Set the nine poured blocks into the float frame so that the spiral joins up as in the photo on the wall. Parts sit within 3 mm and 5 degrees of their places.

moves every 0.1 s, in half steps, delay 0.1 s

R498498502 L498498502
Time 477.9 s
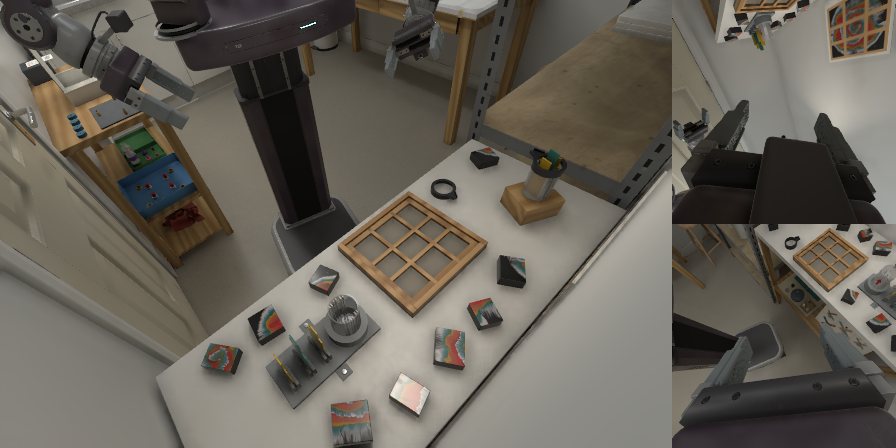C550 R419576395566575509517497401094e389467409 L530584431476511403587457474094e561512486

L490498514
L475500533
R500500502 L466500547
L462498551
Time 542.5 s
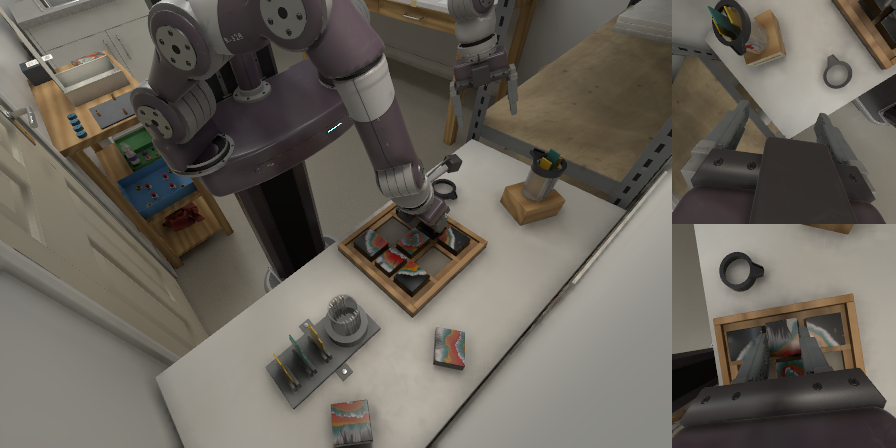C550 R535640365536588531565500424041e486527357 L569610411525594478407530520094e518497433

R496508500
hold
R498498500
hold
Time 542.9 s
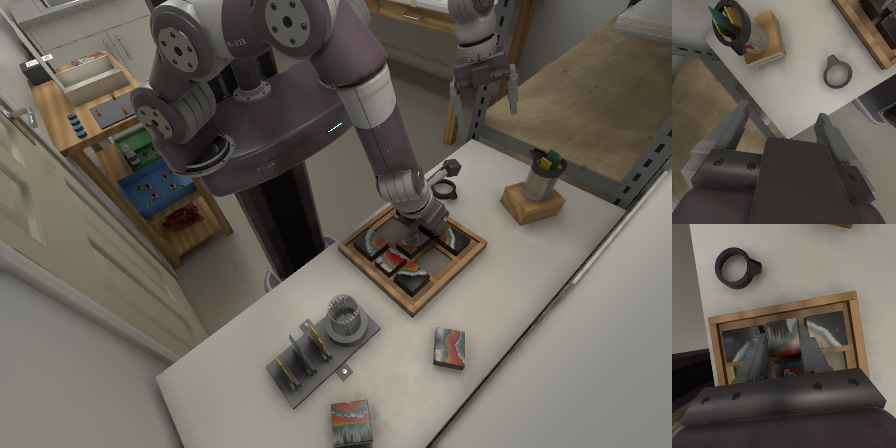C550 R535642365536588531565500424041e486529356 L569610411525594478407530520094e518497433

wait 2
R498500500
R498504500500498502500
R498508500
R498510500500500500500
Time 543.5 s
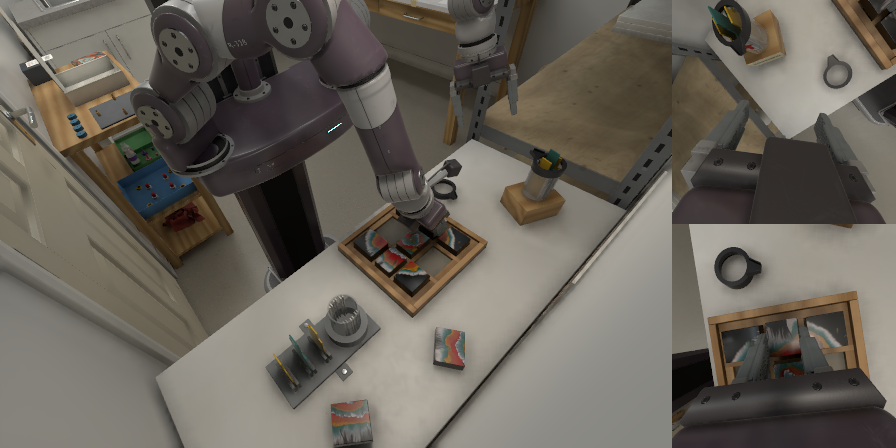C550 R535643365535588531566501425041e487529356 L569610411525594478407530520094e518497433

R498510500
hold
hold
hold
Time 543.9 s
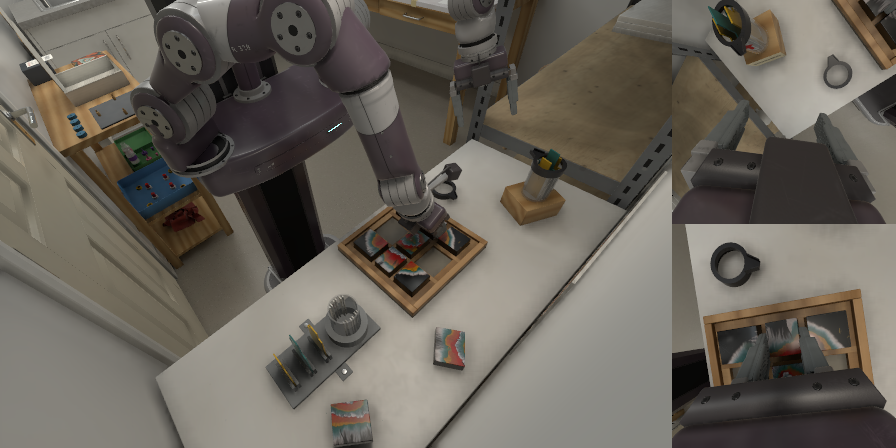C550 R535645365535588531566501425041e487531356 L569610410525594478407530520094e518497433

R498500500500500500510
R498500500500500500503
hold
hold
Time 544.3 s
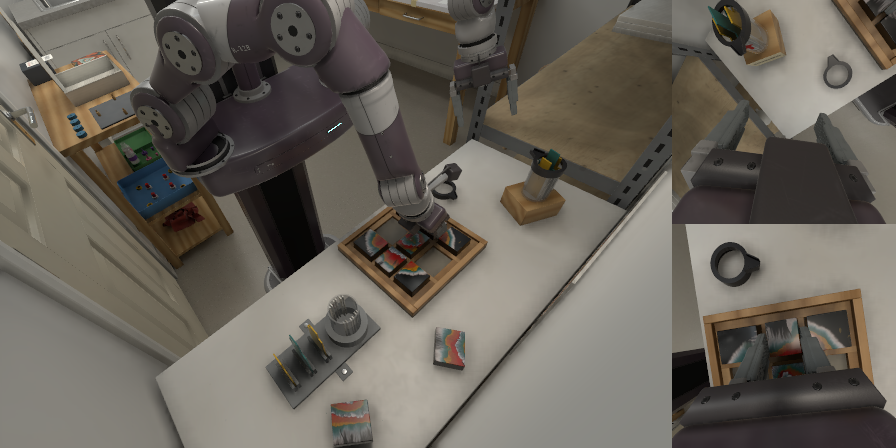C550 R535645365535588531566501425044e487531356 L569610410525594478407530520094e518497433

hold
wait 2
R496480500
R496462496498500500500
R497446476490496502500
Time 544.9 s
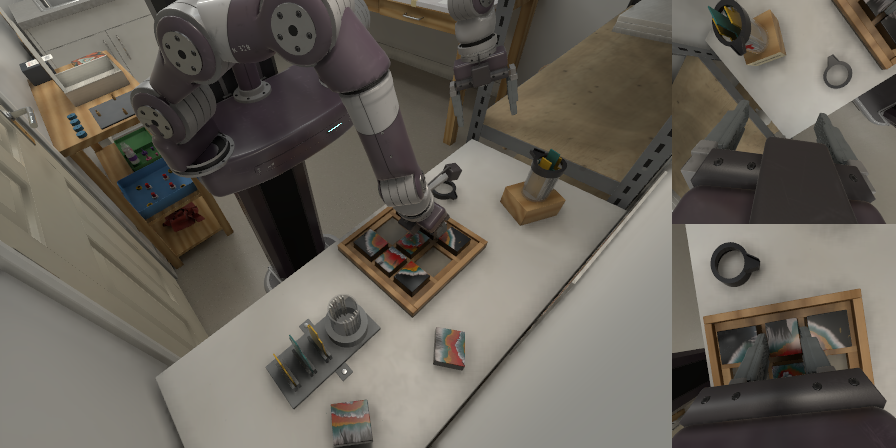C550 R535644365535588531566501425044e487530356 L569610410525594478407530520094e518497433

R494442452478488507527
R493456416466478513500
R492476388455472518500
R492490370449468524500
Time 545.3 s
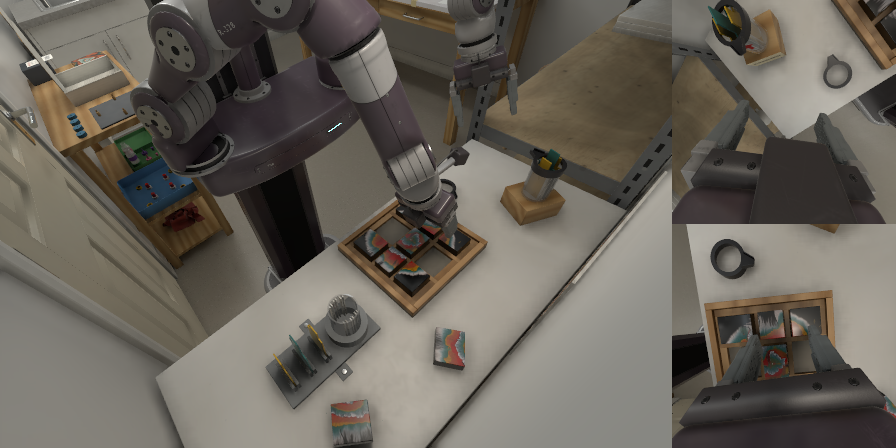C550 R534633356529593522572494431071e483521356 L569610411525594478407530520094e518497433

R492496366447466528500
R489498360445466532500
R489496358445464534500
R490500368451468534500
